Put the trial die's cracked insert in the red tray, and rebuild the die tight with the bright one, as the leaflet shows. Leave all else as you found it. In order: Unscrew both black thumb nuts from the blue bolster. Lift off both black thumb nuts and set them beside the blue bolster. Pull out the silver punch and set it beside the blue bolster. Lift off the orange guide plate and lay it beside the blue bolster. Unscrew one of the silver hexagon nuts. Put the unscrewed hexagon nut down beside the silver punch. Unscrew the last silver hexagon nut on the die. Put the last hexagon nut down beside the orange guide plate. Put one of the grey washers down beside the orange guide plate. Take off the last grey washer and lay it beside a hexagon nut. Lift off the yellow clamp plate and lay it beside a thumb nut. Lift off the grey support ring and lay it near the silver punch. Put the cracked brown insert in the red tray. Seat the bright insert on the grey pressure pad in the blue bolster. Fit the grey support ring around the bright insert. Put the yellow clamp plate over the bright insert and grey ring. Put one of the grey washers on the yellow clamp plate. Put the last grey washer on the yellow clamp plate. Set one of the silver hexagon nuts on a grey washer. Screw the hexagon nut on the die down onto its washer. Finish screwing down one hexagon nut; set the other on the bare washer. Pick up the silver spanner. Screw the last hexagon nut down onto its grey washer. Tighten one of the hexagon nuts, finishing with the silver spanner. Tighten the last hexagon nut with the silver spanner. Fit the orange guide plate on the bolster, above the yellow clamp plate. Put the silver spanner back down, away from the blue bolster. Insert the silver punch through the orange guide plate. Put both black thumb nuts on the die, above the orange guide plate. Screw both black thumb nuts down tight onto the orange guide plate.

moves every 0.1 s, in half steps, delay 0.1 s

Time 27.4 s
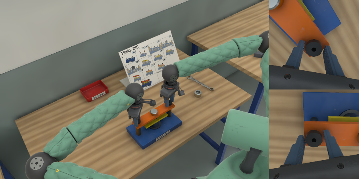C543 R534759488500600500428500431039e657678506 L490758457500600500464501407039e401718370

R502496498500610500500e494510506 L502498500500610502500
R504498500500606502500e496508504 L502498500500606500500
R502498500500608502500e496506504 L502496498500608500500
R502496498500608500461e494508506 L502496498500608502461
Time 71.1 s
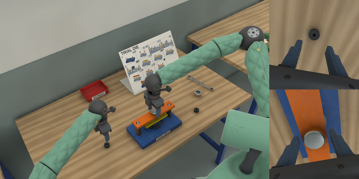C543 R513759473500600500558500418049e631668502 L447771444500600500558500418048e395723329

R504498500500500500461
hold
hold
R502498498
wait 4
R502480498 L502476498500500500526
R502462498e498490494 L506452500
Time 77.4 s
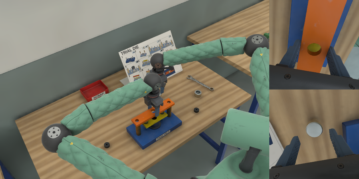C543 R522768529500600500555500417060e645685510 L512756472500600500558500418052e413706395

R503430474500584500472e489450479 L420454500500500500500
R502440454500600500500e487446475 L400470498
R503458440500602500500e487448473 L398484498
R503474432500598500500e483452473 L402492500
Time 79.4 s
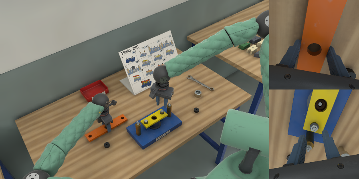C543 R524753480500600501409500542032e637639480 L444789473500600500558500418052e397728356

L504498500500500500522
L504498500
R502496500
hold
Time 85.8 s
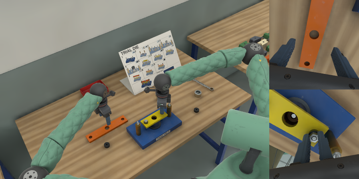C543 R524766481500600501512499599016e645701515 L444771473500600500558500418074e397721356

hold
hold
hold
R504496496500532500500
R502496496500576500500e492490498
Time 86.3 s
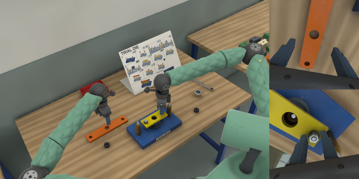C543 R524767481500600501512500599027e645701515 L444771473500600500558500418074e397721356

R502496498500598500500e492480496
R502496498500606500500
R502498498500608502500e494480494
R504498500500610502500
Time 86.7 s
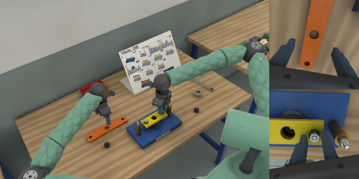C543 R524766481500600500572500570027e644696514 L444771473500600500558500418074e397720356

R504496500500608500500e492478494
R502496500500610500500e490472492
R502498498500610500500
R502498498500610500500e490476492
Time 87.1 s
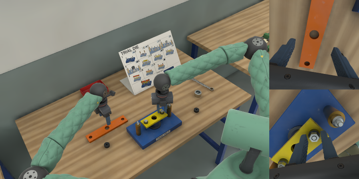C543 R524766481500600500600500494027e644689512 L444771473500600500558500418074e397720356

R502496500500608500500
R504496500500608502500e491470488
R504498498500606502500
R502496498500608500500e485468485
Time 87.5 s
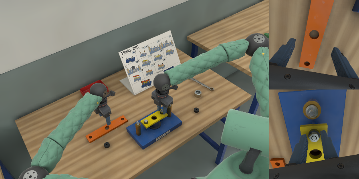C543 R524767481500600500563500422027e644682509 L444771473500600500558500418074e397721356

R502498498500608500500
R502496498500610500500e485468485
R504496500500610500500
R504496500500614500500e481462479
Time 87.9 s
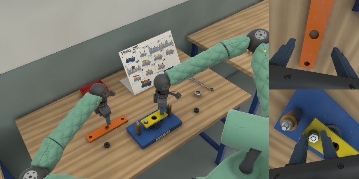C543 R524766481500600500484500401027e643673505 L444771473500600500558500418074e397721356

R502498498500614502500
R502496498502614502500e477458475
R502498500500614500500e473454473
R502496500500614500500
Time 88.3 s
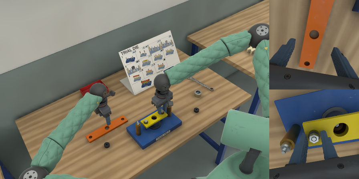C543 R524767481500600500414500449027e640663499 L444771473500600500558500418074e397721356

R504496500500616500500e473456469
R504496498500614502500
R502496498502608502473e468454463
R502498498500568500500
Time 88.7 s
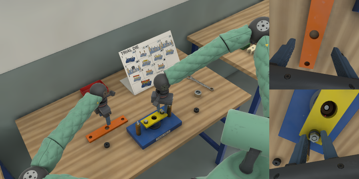C543 R524766481500600500406500534027e636651491 L444771473500600500558500418074e397720356

R502496500500526500500
hold
R504498500500494500500
R504498500500456500500e501530524
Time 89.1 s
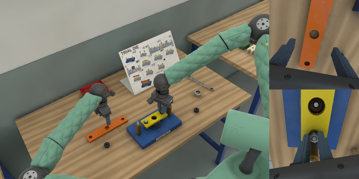C543 R524766480500600500421500561016e634647487 L444771473500600500558500418074e397720356

R504498500500410500500
R504498500500390500500e514566551
R504498500500384500500
R502498500500386500500e506564544
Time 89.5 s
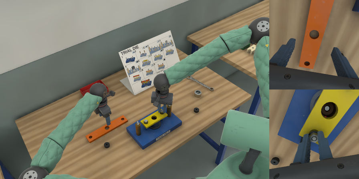C543 R524766480500600500400500510016e637654493 L444771473500600500558500418074e397721356

R502498500500384500500
R502498500500386500500e504562538
R502498500500384500500e503558534
R502498498500386500500
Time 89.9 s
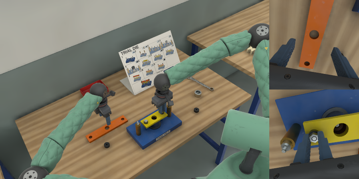C543 R524766481500600500429500430016e641666501 L444771473500600500558500418074e397721356

R502498498500384500500e499556528
R502498498500386500500
R500498498500390500500e495550524
R500498498500390500500
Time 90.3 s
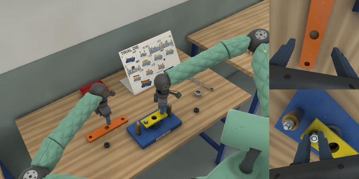C543 R525766481500600500507500400016e644676506 L444771473500600500558500418074e397721356

R500498496500390500500e495546520
R500498496500390500500
R500498496500392500500e493540516
R502498496500390500500
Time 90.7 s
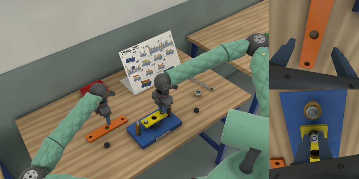C543 R524766481500600501578500438016e644685510 L444771473500600500558500418074e397721356

R502498496500390500500e493544516
R502498496500392498500
R502498494498392498500e491538514
R502498494498390500500
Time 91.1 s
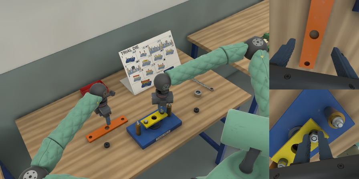C543 R524766481500600501599500516016e645692513 L444771473500600500558500418074e397721356

R502498494498392500500e493538512
R502498496498390500500
R502498496500390500500e494536510
R502498496500404500500
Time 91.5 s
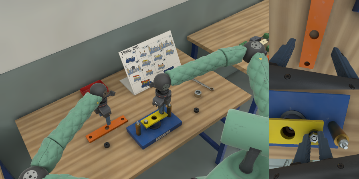C543 R524766481500600500554500584016e645698515 L444771473500600500558500418074e397720356

R504498496500446500500
R504498496500482500500
hold
hold
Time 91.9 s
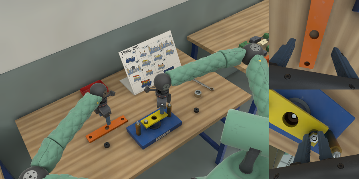C543 R524766481499600501513499599016e645702516 L444771473500600500558500418074e397721356

R502498498
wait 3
R504498498500500500511
hold
hold
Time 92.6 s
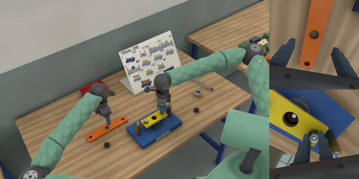C543 R524766481499600501512499599018e645702516 L444771473500600500558500418074e397721356

hold
R502496500500508500500
R502498498498544500500
R502498496498584500500e492488498
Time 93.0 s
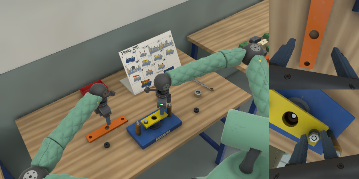C543 R524766481500600501515499599027e645702516 L444771473500600500558500418074e397721356

R502498498500602500500
R502496498502606500500e492478494
R504498498500608500500
R502496500500608502500e496478494
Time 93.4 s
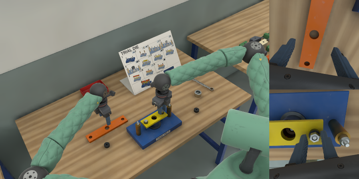C543 R524766481500600500576500565027e645697514 L444771473500600500558500418074e397721356

R502496500500608502500
R502496498500610500500e490472492
R504498500500608500500
R502496500500610500500e490474492
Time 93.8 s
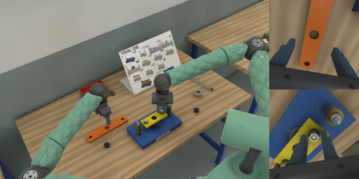C543 R524766481500600500599500488027e645691512 L444771473500600500558500418074e397721356

R502498498500606500500
R502496498500606500500e488472489
R502496498500608502500
R504496500500608500500e489470487
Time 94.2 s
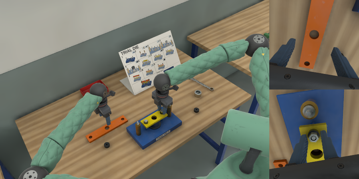C543 R524766481500600500558500418027e644683509 L444771473500600500558500418074e397721356

R504498500500606500500
R502496500500610500500e485466483
R502498498500612500500
R502496498502612502500e483464481
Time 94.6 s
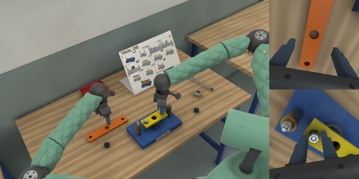C543 R524766481500600500479500402027e643675506 L444771473500600500558500418074e397721356

R504496498500614502500e483460479
R504496500500612502500
R502498500500612500500e477462477
R502498500500614500500e473456471
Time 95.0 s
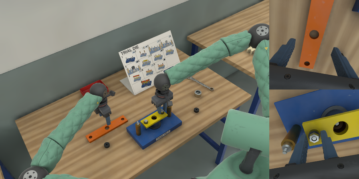C543 R524766481500600500412500453027e641665500 L444771473500600500558500418074e397720356

R502496498500612500500
R504496498500614502500e471454467
R504498500500602502473
R502496500500560500500
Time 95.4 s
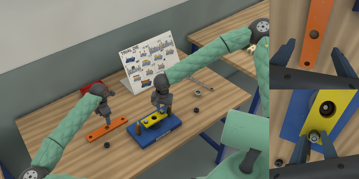C543 R524766481500600500407500538027e637653492 L444771473500600500558500418074e397721356

hold
hold
hold
hold
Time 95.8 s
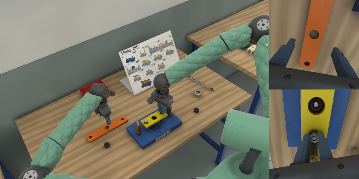C543 R524766481500600500421500561016e635649489 L444771473500600500558500418074e397720356

R504498498500488500500
R504498498500446500500e503534526
R504498498500406500500
R504498498500386500500e512564547
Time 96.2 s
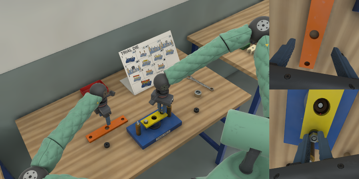C543 R524766481500600500407500538016e636651491 L444771473500600500558500418074e397721356

R504498498500382500500
R502498498500384500500e506564542
R502498498500384500500
R502498498500384500500e503560534
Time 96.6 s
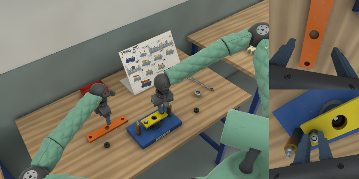C543 R524766481500600500412500453016e641663499 L444771473500600500558500418074e397721356

R502498498500386498500
R502498498500390498500e499552528
R502498498500388500500
R502498498500392500500e497548524
